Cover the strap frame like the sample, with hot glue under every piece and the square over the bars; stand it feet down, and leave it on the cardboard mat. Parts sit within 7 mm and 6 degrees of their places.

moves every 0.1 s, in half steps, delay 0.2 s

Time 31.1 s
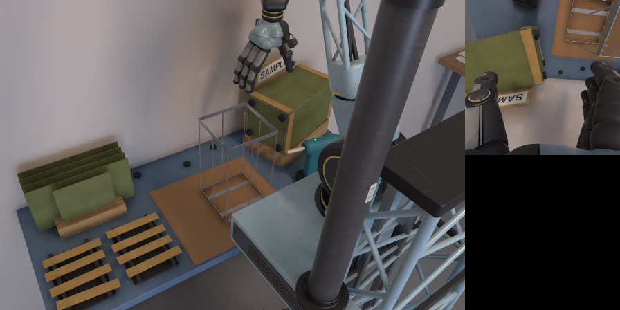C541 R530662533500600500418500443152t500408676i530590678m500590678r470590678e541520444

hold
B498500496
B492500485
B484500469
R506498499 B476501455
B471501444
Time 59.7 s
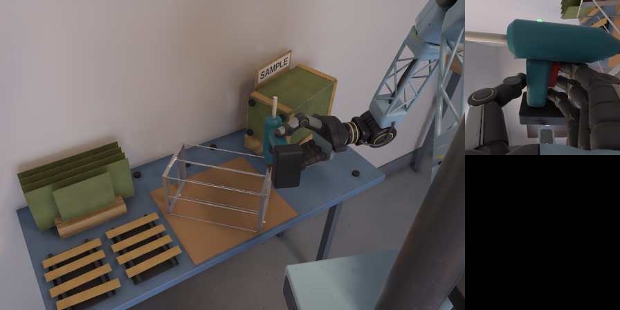C541 R536670459404500471503600491046t500463675i530533678m500532678r470517679e612560443

R499496498
hold
Rt500521494i500490498m500492498r500480492
Rt500517496i500492499m500494499r500482493
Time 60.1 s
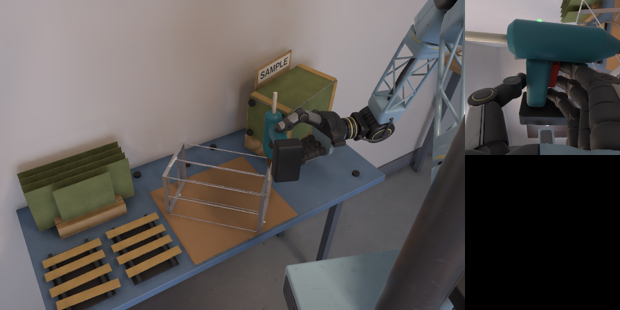C541 R536670463404500471503600491046t500463675i530533678m500532678r470517679e612561443

R502492499t500514497i500494499m500496499r500484494
R500480500t500512498i500495499m500496499
R504470500504502498500t500510498r500485495
R525480513524512489500t500509498m500495499r500486495
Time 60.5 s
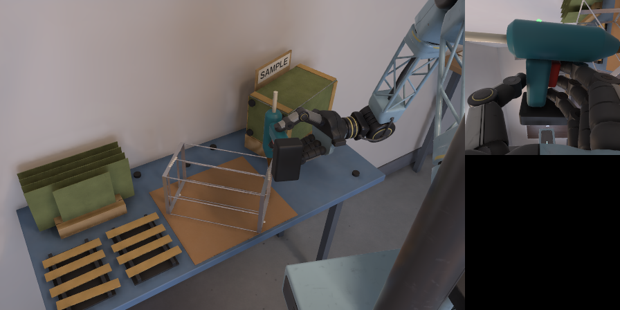C541 R536668463404500471503600491049t500462676i530535678m500534678r470517679e612560442

R550502528544524480500t500509498i500494499
R568534544549528482500t500509498m500495499r500485494
R571564556546526486500t500509498r500484494
R572592566544526487500i500494499m500495499r500485494e541542523
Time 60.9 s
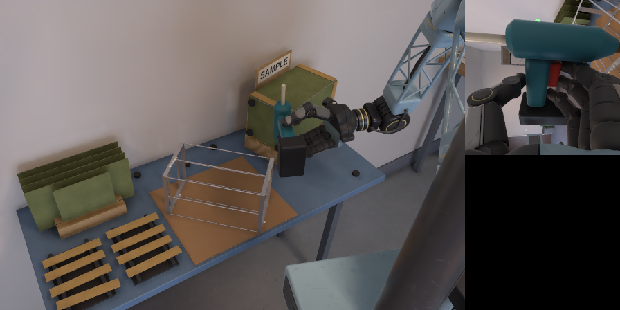C541 R545670469402516487513598516051t500461676i530536678m500535678r470516679e615552435

R569606570546526486500t500509498e544558535
R564608568547528483500e546564534
R555600563546530481500m500495499e545558526
R543584551547532479500r500486495e539548518
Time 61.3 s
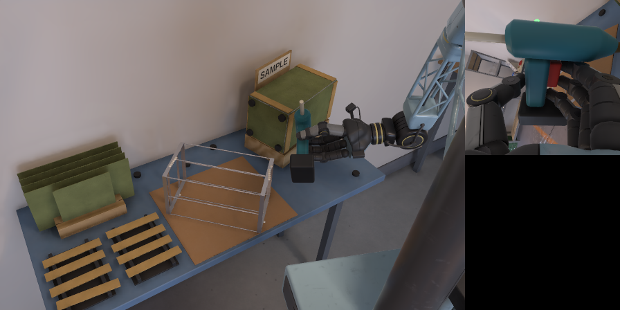C541 R560692484404525513528585545052t500460676i530536678m500536678r470516679e625563441

R532568542547532477500e524538515
R526552534546532475500t500509499i500494499r500487495e504532518
R521538528544534476500e498526516
R516530521544536476500e501532517
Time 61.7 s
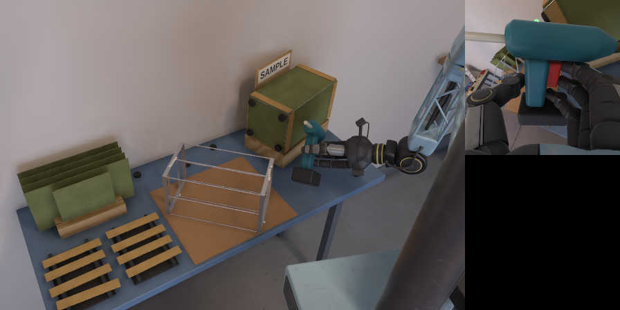C541 R568708495415529544552559561053t500460676i530536678m500536678r470515679e631573445

R512520517544538476500e498538521
R508512512541540475500
R506508508541540475500
R504508505542544477500
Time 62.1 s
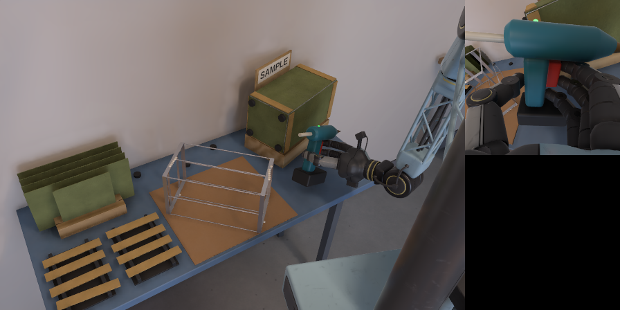C541 R571713500433525570574532560054t500459676i530536678m500536678r470514679e631579448

R503514503542546477500
R499522498529534482500
R499532498t500511498i500495499m500496499r500490496
R499532498
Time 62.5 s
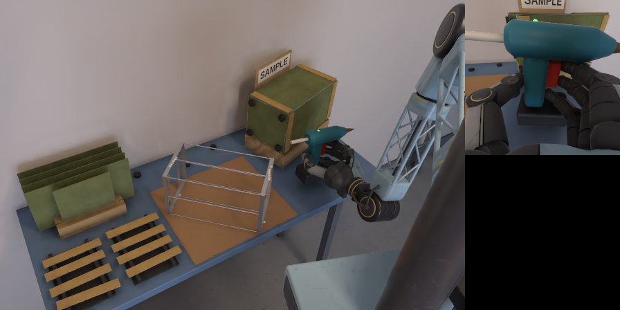C541 R573715501461511591592502539054t500458676i530536678m500535678r470514678e627594457

R500528500t500510498m500497499r500492496
R498518501t500504500i500498500m500499500r500497499
R500508500t500499500i500501500m500500501r500501500
Rm500501500
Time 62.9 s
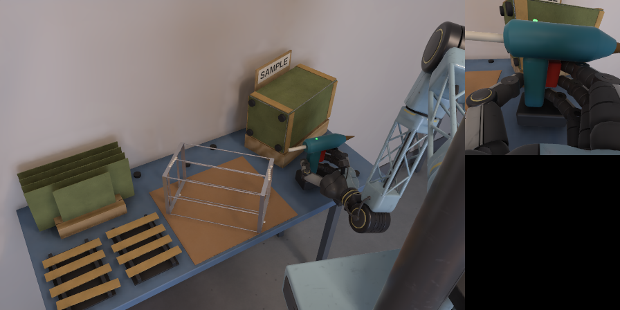C541 R573722501464509593593500536055t500458676i530536678m500536678r470514678e626605460

Rt500501500r500501500
Rt500501500i500501500r500501500
Rt500499500i500502500m500501500r500503500
Rt500496500i500506500m500505500r500507500
Rt500491499i500508500m500510500r500513500
Rt500490499i500509500m500510500r500517500
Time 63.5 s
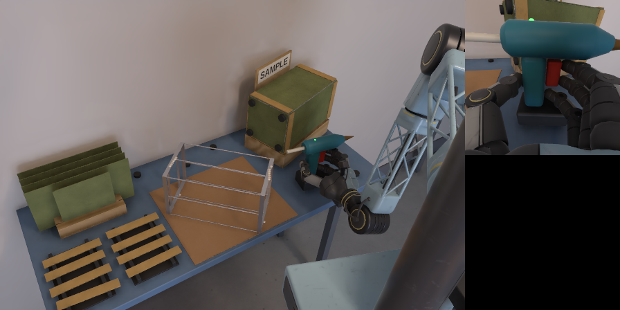C541 R573723501464509593593500536061t500454677i530539679m500539678r470516678e626607461

R502502499t500494499i500505500m500506500r500517500
R502504499t500499500i500501500m500501500r500515500
R503504497t500502500r500513500
R505504491t500503500r500510500
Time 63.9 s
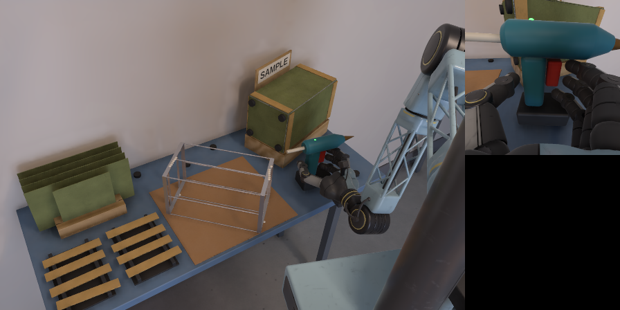C541 R573723501464509593593500536079t500446676i530547679m500548678r470534679e626607461

R508502479t500503500e526510495
R515500460t500504500e557518485
R521496440e554522484
R526492422
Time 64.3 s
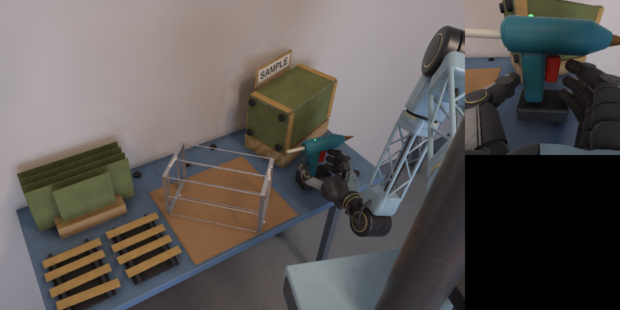C541 R574724499464509593593500536076t500448676i530547679m500547678r470545679e628608460

R519480426499494498500t500502500i500496500m500497500r500496500e533496485
R503462453497480493500t500505500i500493500m500493500r500493500e519444478
R492446477495470489500t500509500i500490500m500490500r500490500
R477438488492466488500t500511500i500489500m500489500r500489500
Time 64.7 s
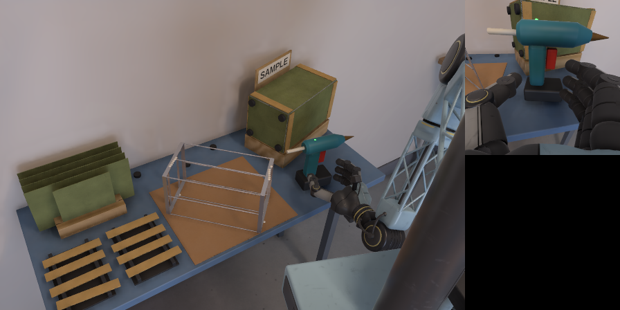C541 R579721483462511592592499538072t500451676i530545679m500546678r470544679e639606456

R466436489490468492500t500512500i500488500m500488500r500488500
R461432487487470495500t500512499i500488499m500488499r500488499
R457432488487470495500t500513499i500488499m500488499r500488499
R451432489487470495500t500513500i500488500m500488500r500488500
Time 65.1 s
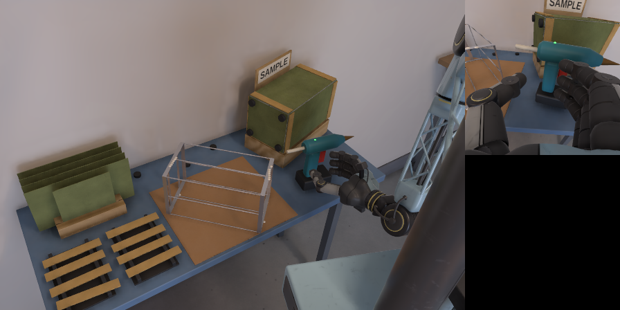C541 R573708480443519580581496559047t500462676i530532679m500533678r470531679e631580449

R447432489486470498500t500512500i500490500m500489500r500495500
R442432489486470498500t500510500i500495500m500496500r500495500
R440432490485470496500t500505500i500496500m500496500r500496500
R430432490482468495500t500501500i500498500m500499500r500499500
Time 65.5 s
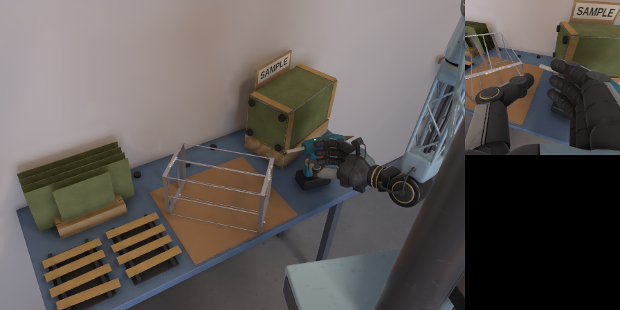C541 R564695477429527565568500573023t500475676i530520678m500521678r470520678e623561440

R419430491480466496500t500503499i500496499m500496499r500497499
R410428490480464496500t500502500i500499500m500498500r500499500
R398428489481460491500t500503499i500498499r500498499
R382430487479456488500t500506498i500497499m500498499r500497499
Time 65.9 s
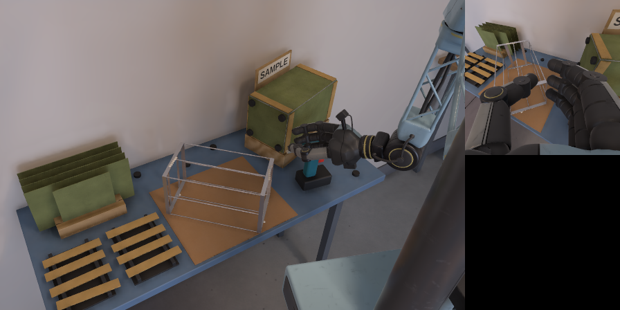C541 R546679474416538540547510588014t500480675i530516678m500517678r470517678e608537421

R367436488477456484500t500500501i500501500m500500501r500500501
R359446489480456480500t500499501m500500501r500501501
R362456490483456477500m500501501
R368470489487460475500
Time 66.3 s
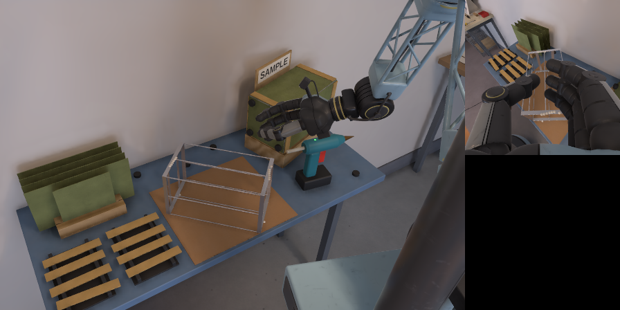C541 R519665470414550505519521596010t500483675i530515677m500516678r470516678e592529411

R375480491491466475500
R381488490496468476500
R386498490499470474500e412520509
R388504491504472474500e407524507
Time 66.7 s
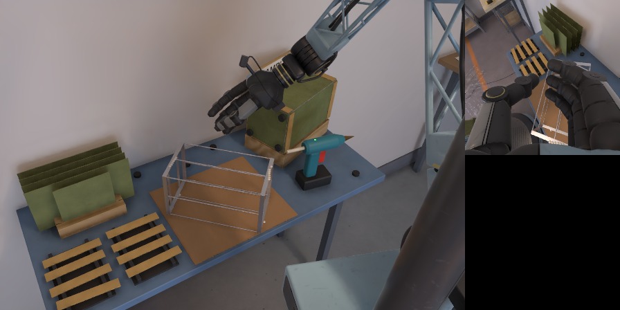C541 R494659467425563480497528596011t500482676i530516678m500516679r470517678e580530411

R388508489506474473500
R392514489510478474500
R393520491512480473500
R394524489514480474500
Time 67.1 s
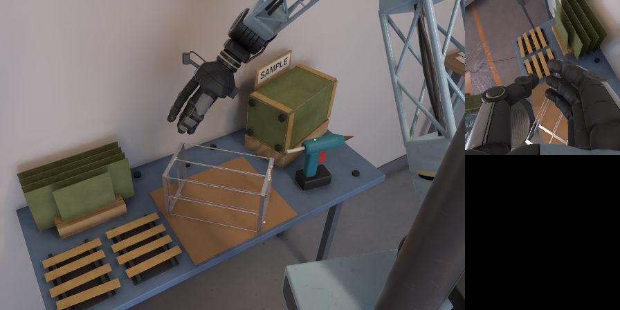C541 R467660465448578465481529594011t500482676i530516678m500516679r470517678e555537414

R394528489519480474500
R395534486522482475500e407548494
R394536484523482474500e422556507
R390544486528482474500e423566509
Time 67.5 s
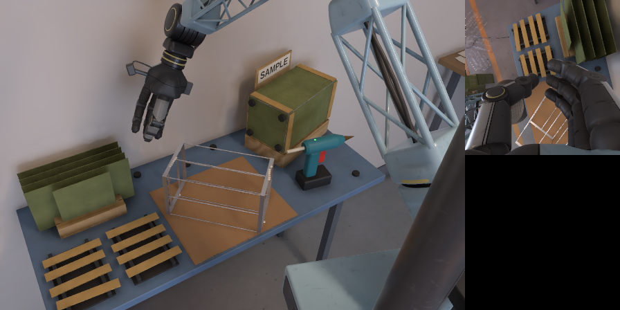C541 R445666462470590469472523593011t500482676i530516678m500516679r470517678e534547413

R381552484533482476500e411576503
R375558480537482479500e401584490
R382562481538482483500e395582466
R396560483535482491500
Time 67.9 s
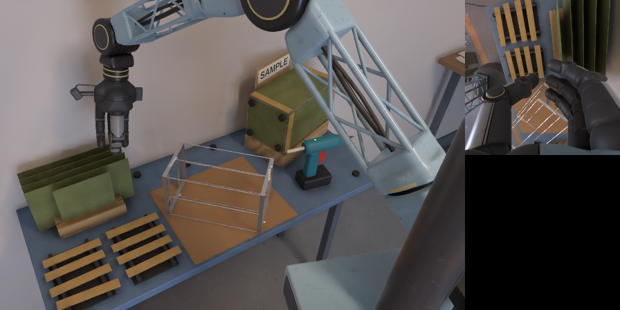C541 R420676459491599486462510592011t500482676i530516678m500517679r470517678e514564414

R415554488524480500500
R443544495513482505500
R475524503507490506500
hold
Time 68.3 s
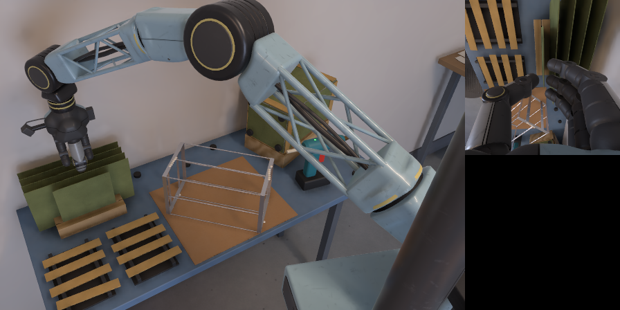C541 R399689456498600506450494586011t500482676i530516678m500517679r470517678e498578407

R504498500
hold
R503512507
R503540525
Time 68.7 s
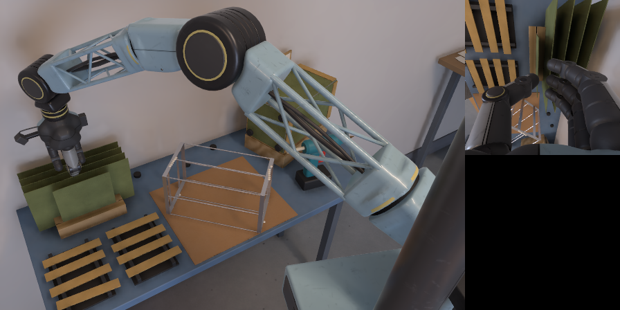C541 R397690456495600508448491585011t500482676i530516678m500517679r470517678e498578406

R502562539498498501500
R499562531
R496544515500500500500t500502500i500498500m500496500r500497500
R497524503t500505500i500495500m500494499r500494499
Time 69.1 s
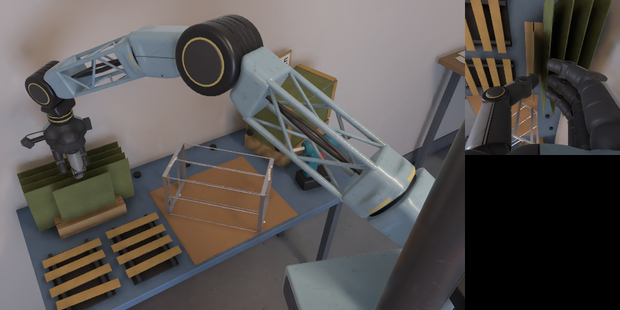C541 R398700462495600507447492585011t500482676i530516678m500517679r470517678e497587411

R500514500m500494499
Rt500504500i500495500m500494500r500495500
Rt500504500i500495500m500495500r500496500
Rt500499500i500495500m500499500r500496500
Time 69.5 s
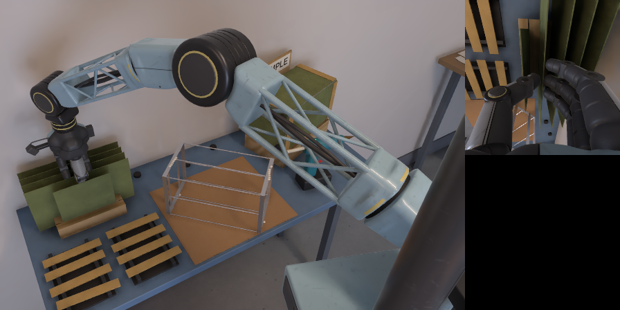C541 R397705463496600507447492585003t500486676i530513678m500512678r470512678e495589411

Rt500504498i500499499m500498498r500499499
Rt500511495i500496498m500494497r500496498
Rt500518491i500493496m500491496r500493496
R500490500t500518491i500492496m500491496r500492496
R499458498t500517492m500490496
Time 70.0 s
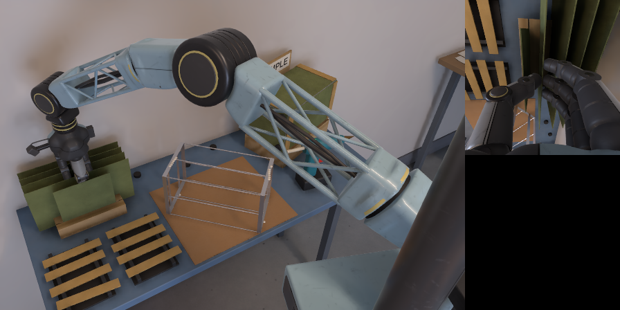C541 R397705463495600507447492585000t500488675i530509678m500509678r470509678e495589411

R500420496503500501500r500492497
R506380489506500504500
R510360482510500507500e543398469
R513366476515500509500e552392464
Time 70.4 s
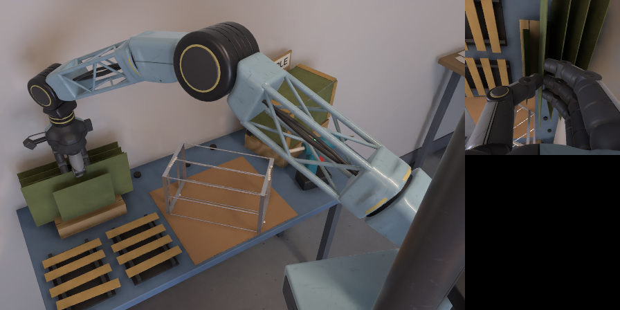C541 R397697463495600508447491584000t500489675i530509677m500509677r470509677e497584410

R519382474518500510500
R529410476512486497500
R548450485506458473500
R563488498502440455500
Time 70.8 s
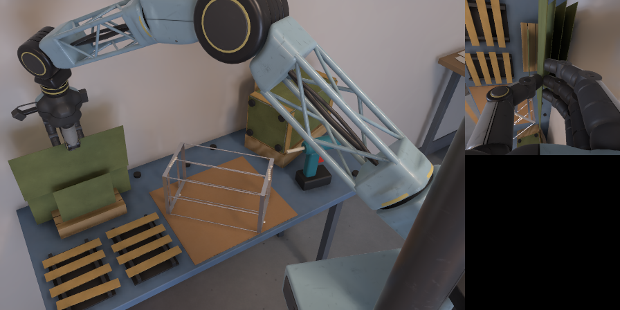C541 R399669458488598518448479583000t500489675i530509677m500509678r470509677e507561401

R572504498504436446500
R574500493508436444500
R572496489509436443500
R566494490512438440500
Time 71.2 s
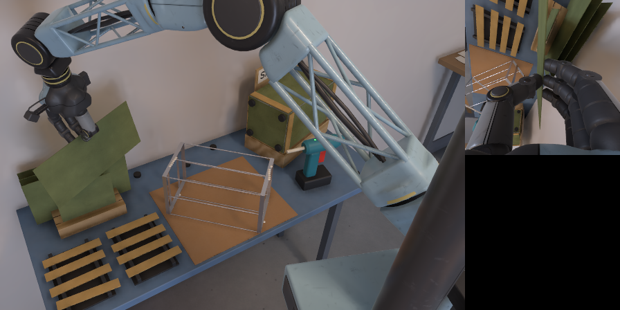C541 R414662456510597523414497551000t500489675i530509677m500509678r470509677e509557398

R558490487514438439500
R550490484514440439500
R544494487514440439500
R540506491514440439500
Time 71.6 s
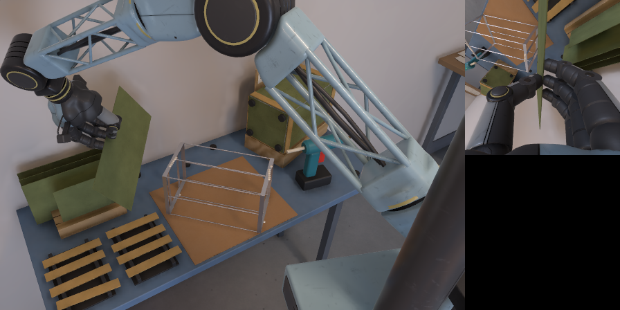C541 R427661454532586539405529514000t500489675i530509677m500509678r470509677e506556393

R534518493514440439500
R531536501514440439500
R529558511514440439500e471526480
R529580520512444444500
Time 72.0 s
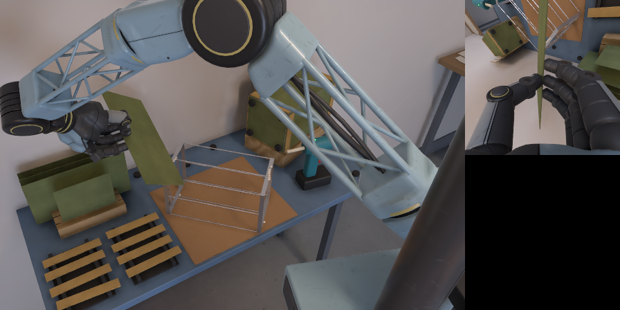C541 R436661453542564564428566480000t500489675i530509677m500509678r470509677e503555384

R528594529508450450500
R528592527506458460500
R524580524505464472500
R517554514502476484500
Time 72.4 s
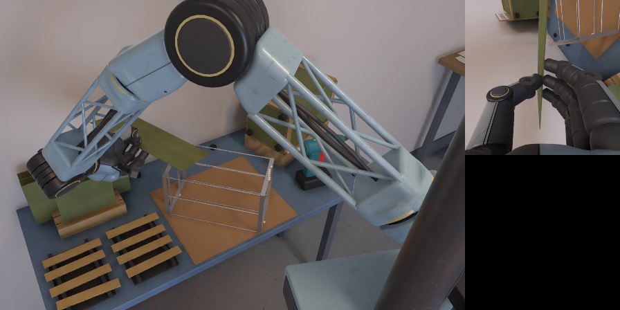C541 R442678458531541586477591465000t500489675i530509677m500509678r470509677e495564381

R511526504499490494500
hold
hold
hold
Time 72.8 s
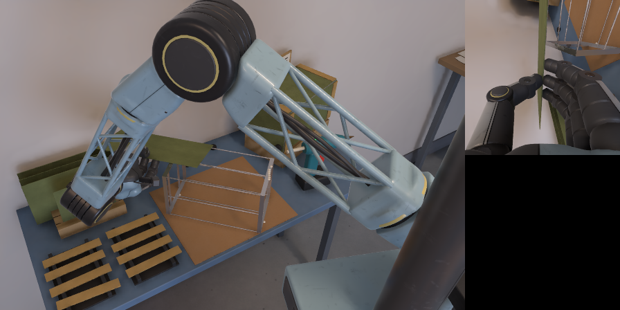C541 R445687460522537590491593464000t500489675i530509677m500509678r470509677e493566381

R570502486500498500500
R637506469e540444495
R667506466
R657512478
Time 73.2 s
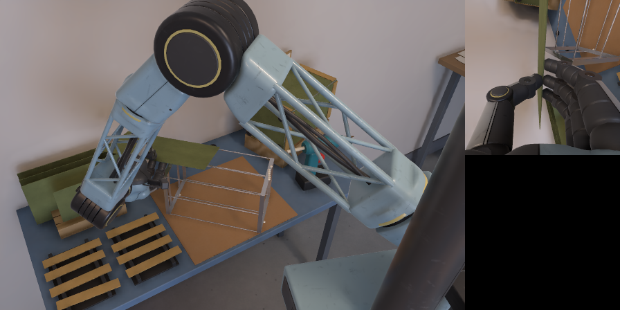C541 R459688457521537591492593464000t500489675i530509677m500509678r470509677e497560381

R626520487
R596520494
R564520500
R535522504
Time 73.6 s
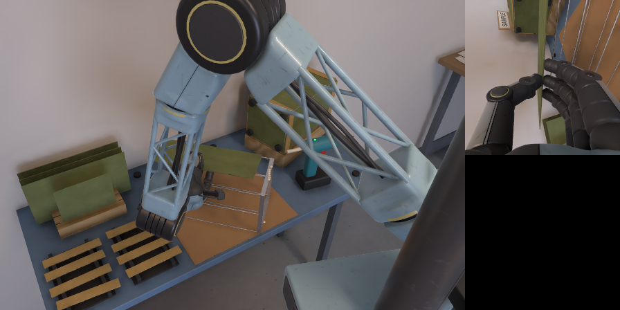C541 R484691454520537591492593464000t500489675i530509677m500509678r470509677e502554381

R513518505
R506514504t500513494i500494498m500492497r500493497
Rt500505498i500498499m500497499r500497499
R500502500t500499500i500501500m500501500r500501500
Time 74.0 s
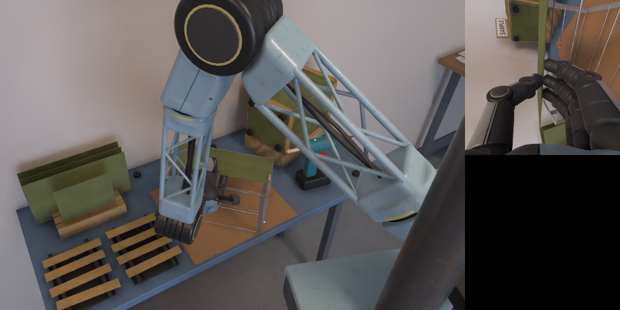C541 R491695455521537591492593464000t500489675i530509677m500509678r470509677e501556383

hold
Rt500499500m500501500r500501500
Ri500501500r500501500
Rt500498500i500502500m500502500r500503500
Rt500496500i500504500m500504500r500504500
hold
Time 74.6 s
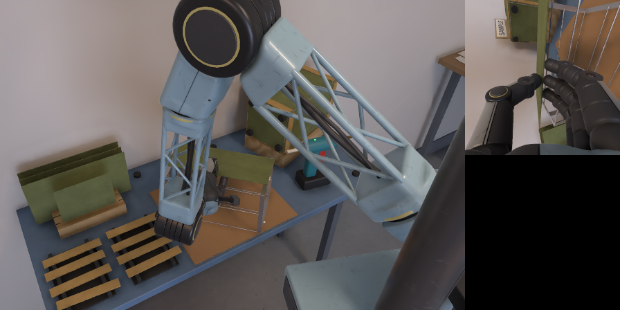C541 R491696455521537590492593464001t500487675i530511678m500511678r470511678e501557383

Rt500498500i500502500
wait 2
R499500498
R494500476
R489502457
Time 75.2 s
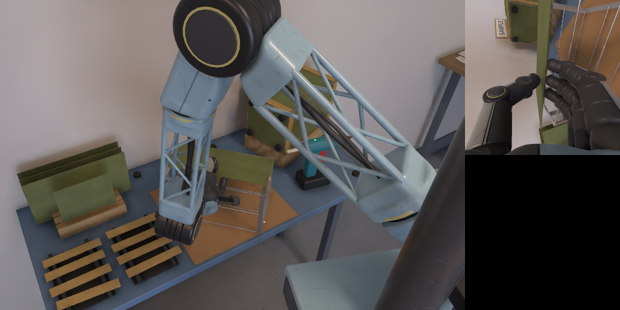C541 R491696455521537590492593464008t500484675i530515678m500515678r470515678e501557383

R493516470504500498500
R502534499508500499500m500501500
R503530512508500499500t500499500i500501500r500501500
R502510504t500498500
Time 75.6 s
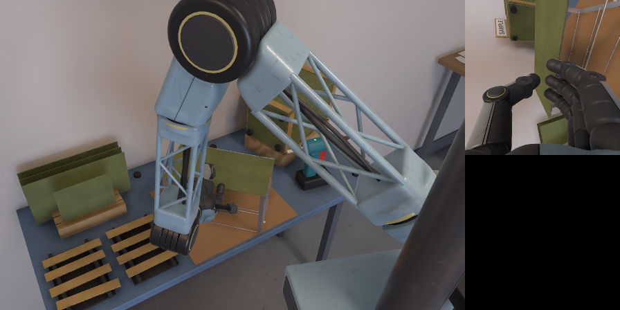C541 R490698449521535591492594466008t500484675i530515678m500515678r470515678e496562380

Rm500502500
Ri500501500r500501500
Rm500501500
hold
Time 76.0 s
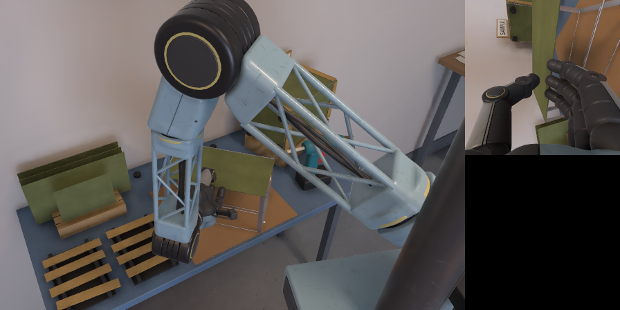C541 R490700450522532592492595468010t500482675i530515678m500516678r470516678e494564380

R499496494
R495490480
R492474462
R487452447
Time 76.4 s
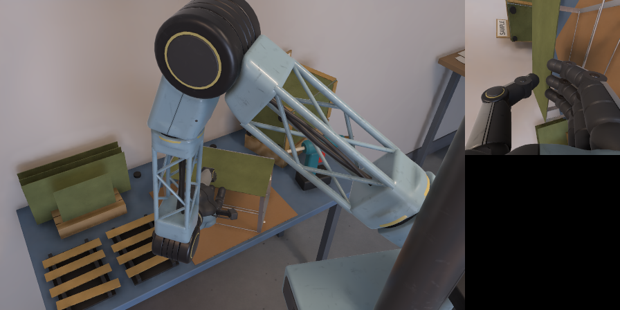C541 R490700450522533592493595468011t500482675i530516678m500516678r470516678e494564380

R489444450504512505500t500496500i500504500m500504500r500504500
R498458470516536515500t500492500i500508500m500507500r500507500e500496489
R504474489521556523500t500489500i500511500m500510500r500510500
R511476495520564526500t500488500i500512500m500511500r500511500
